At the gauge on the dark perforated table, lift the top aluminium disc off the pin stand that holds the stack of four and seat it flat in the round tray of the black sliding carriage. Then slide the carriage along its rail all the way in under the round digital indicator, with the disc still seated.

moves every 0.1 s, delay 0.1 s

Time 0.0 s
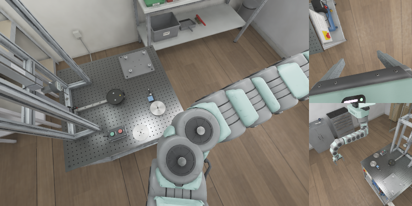C568 R627641314500600500594500534110e577562291

hold
B496500500
B485498500
B471496500
B458495500
B449494500
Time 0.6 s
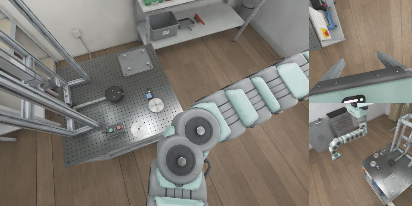C568 R627641314500600500594500534110e577562291

B443493500
B441493500
B444493500
B450494500
B460495500
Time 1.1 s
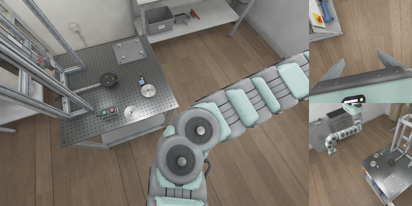C568 R627641314500600500594500534110e577562291

B473497500
B487499500
hold
hold
hold
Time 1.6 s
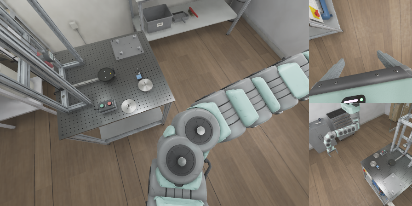C568 R627641314500600500594500534110e577562291

hold
hold
R495502505500498500500
R489504512500495500500
R478507522500491500500
R469509530500488500500
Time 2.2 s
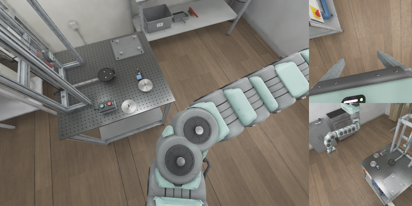C568 R624642317500600500592500538110e574562294

R462511535500486500500
R460512535500484500500
R458512534500484500500
R457511533500484500500
R455510532501484500500
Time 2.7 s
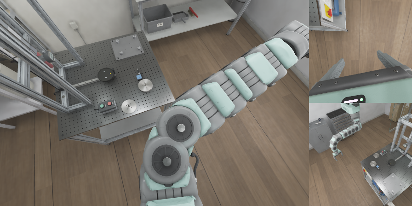C568 R604648335500600500579500561110e558565304

R454510530501485500500e462522515
R453511528500485500500
R453512526500484499500
R451510527500484500500
R451509523500484500500e466509511
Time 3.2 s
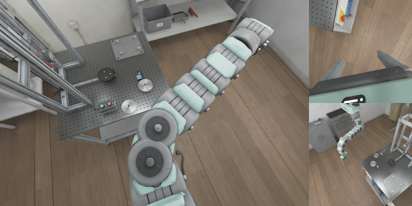C568 R579654350500600500558500581110e539572311

R451509522500484500500
R449510520500484500500
R448508519500485500500
R447509516500485500500
R447509514500484500500
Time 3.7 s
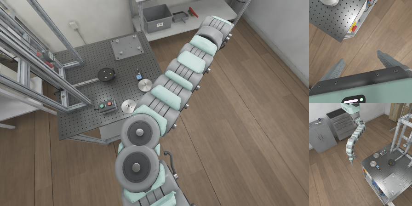C568 R553658361500600500533500594110e521575316

R446509512500484500500
R446509511500484500500
R446509509500484501500
R446509506501484501500
R446509505501485500500
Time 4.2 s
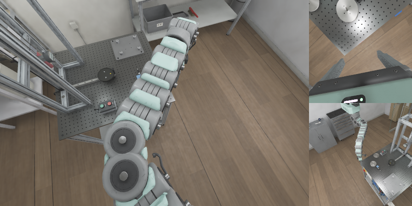C568 R524663366500600499504501600110e502577317

R445509503500485500500
R446510501500484500500
R447514498500484500500
R448519496500485500500
R453525495500488500500
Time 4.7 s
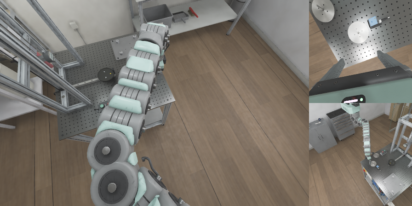C568 R496669367500600500476500597110e483580315

R460530496501492500500
R475533497
R488532498
R497524499500500501500e502508505
R500515500
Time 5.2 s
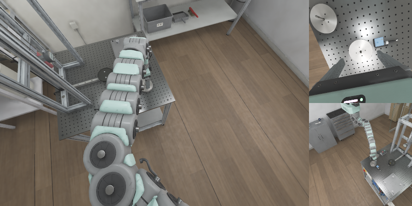C568 R481685365501600499466501594110e477588316

R501506502
hold
hold
hold
hold
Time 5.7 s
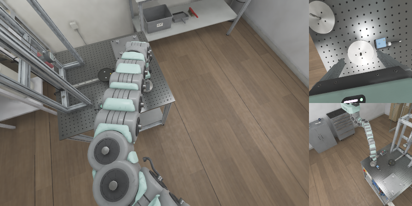C568 R481688365500600500466500594110e477589317

R499508500
R499515500
R500518500
R499517501
R499514501
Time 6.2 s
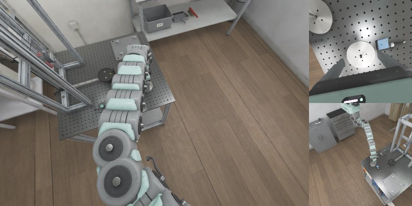C568 R481695366500600500466500594110e478594318

R501511500
R500507501
R500504501
hold
R500500501
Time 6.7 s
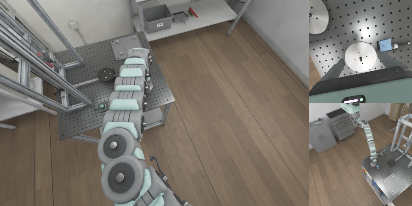C568 R481698366500600500466500594110e478597318

hold
R500500500
hold
R500500500500500500482
hold
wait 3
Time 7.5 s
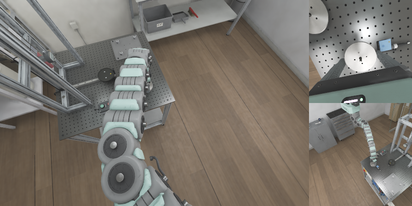C568 R481699366500600500466500594104e478597318

hold
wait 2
R500494500
R500488500
R499481501
R499476499
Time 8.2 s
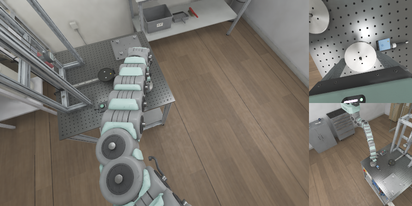C568 R481695366499600500466499594104e478593318

R493469498
R483466497
R468473494
R455483490499500499500e466491487
R447492486
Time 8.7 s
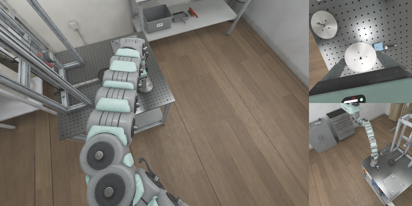C568 R471681364499600500466499594104e468582313

R447498484
R447499483
R447500480
R448500478
R449500476
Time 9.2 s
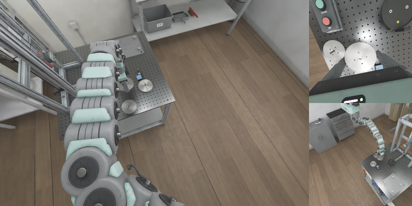C568 R443680355500600500466500594104e450581305

R451499475e468502479
R454499475
R461500477
R469500481e479509479
R479500486
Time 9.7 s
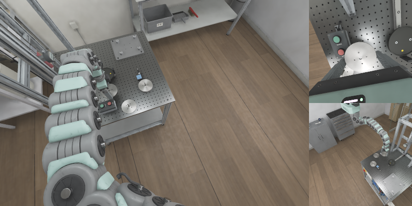C568 R420679342500600500466500594104e436582295

R488500491
R493498497
hold
hold
hold
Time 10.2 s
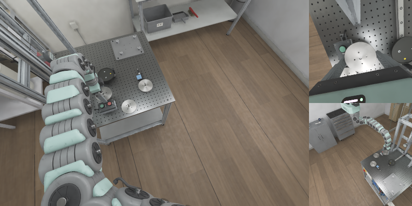C568 R415680339500600500466500594104e433583292

hold
B504499500
B514498500
B528495500
B541493500
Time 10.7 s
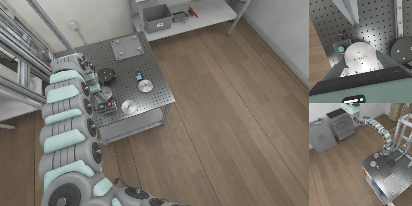C568 R415680339500600500466500594104e433583294

B551491499
B556490499
B557490499
B554490500
B547492500
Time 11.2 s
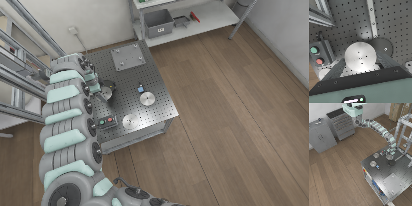C568 R415679339500600500466500594104e433583295

B536494500
B522496500
hold
hold
hold
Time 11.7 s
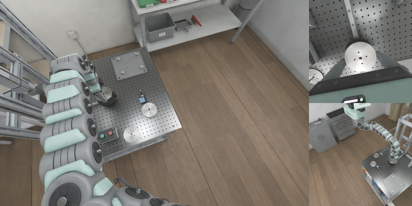C568 R415679339500600500466500594104e434583292

hold
hold
R500501500
R500508500
R499516499
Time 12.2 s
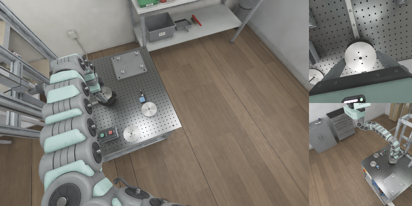C568 R415681339500600500466500594104e433584293

R499520499
R499519499
R500516499
R501513499
R500509500
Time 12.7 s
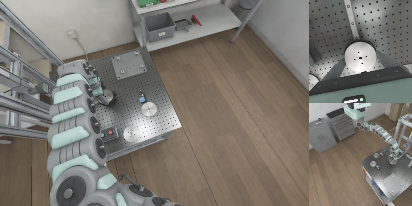C568 R415690339500600500466500594104e433590294

R499505500
hold
hold
R500500500500500500510
hold
hold
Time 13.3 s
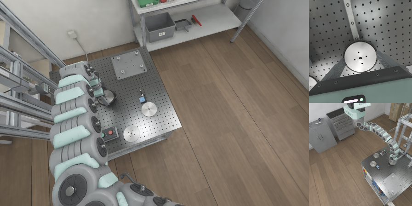C568 R415691339500600500466500594104e433590294

hold
hold
hold
R500495500
R502489501500500500460
R511486504500500500460
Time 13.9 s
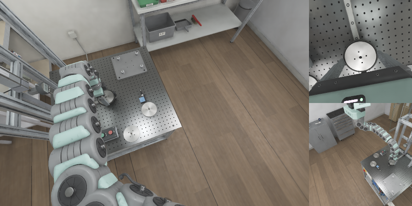C568 R415689339500600500466500594110e434589294

R523488507500500500460
R532494510
R532498512500499500460
R531500512500499499460e517502508
R528500510500500499460e515502506
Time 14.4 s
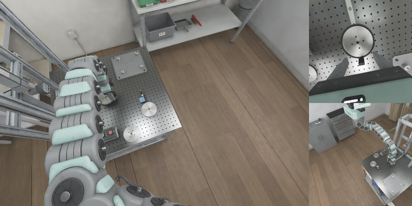C568 R430686344500600500466500594074e442585297

R521500507500500500460e513502506
R512500505500500500460
R506500502500500500460
R502500501500500500460
R500500500500500500460
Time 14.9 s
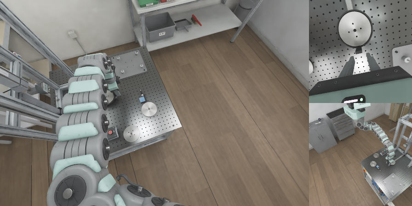C568 R436686346500600500466500594031e446585298

R500500500
hold
hold
hold
R496500499
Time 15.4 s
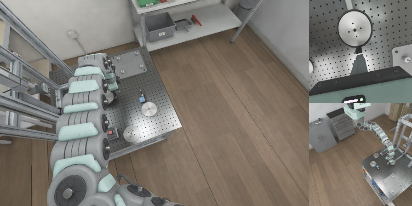C568 R436686346500600500466500594000e446585298

R492500498499500502500
R487500495498500504500
R482500494498500505500
R470501489497500508500
R463501486496500511500
